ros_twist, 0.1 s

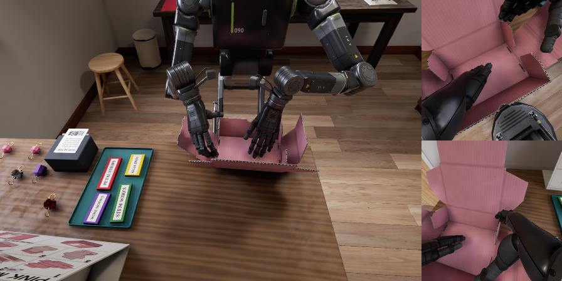R 466 -102 887, -15 58 -80, 96 -10 -26, 96, tips 15 -28 114, 21 121 115, 4 121 116, -13 121 112, -28 118 92. L 371 21 821, -43 -31 -85, -90 13 41, 30, tips 55 -104 75, 27 -144 97, 5 -153 102, -18 -145 97, -40 -122 86. Base. Camera 1008 -70 1454, -67 -8 -74, -7 100 -4

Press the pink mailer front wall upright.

right_twist: {linear: {x: -0.087, y: 0.000, z: -0.033}, angular: {x: -0.05, y: -0.19, z: 0.00}}
right_gripper: {position: 0.096}
right_thumb: {thumb_x: 0.000, thumb_y: 0.000, thumb_z: 0.000}
right_index: {index_x: 0.000, index_y: 0.000, index_z: 0.000}
right_middle: {middle_x: 0.000, middle_y: 0.000, middle_z: 0.000}
right_ring: {ring_x: 0.000, ring_y: 0.000, ring_z: 0.000}
right_little: {little_x: 0.000, little_y: 0.000, little_z: 0.000}
left_twist: {linear: {x: 0.000, y: 0.000, z: 0.000}, angular: {x: 0.00, y: 0.00, z: 0.00}}
left_gripper: {position: 0.015}
left_thumb: {thumb_x: 0.000, thumb_y: 0.000, thumb_z: 0.000}
left_index: {index_x: 0.000, index_y: 0.000, index_z: 0.000}
left_middle: {middle_x: -0.004, middle_y: -0.010, middle_z: -0.005}
left_ring: {ring_x: 0.000, ring_y: 0.000, ring_z: 0.000}
left_little: {little_x: 0.000, little_y: 0.000, little_z: 0.000}
cmd_vel: {linear: {x: 0.000, y: 0.000}, angular: {z: 0.00}}
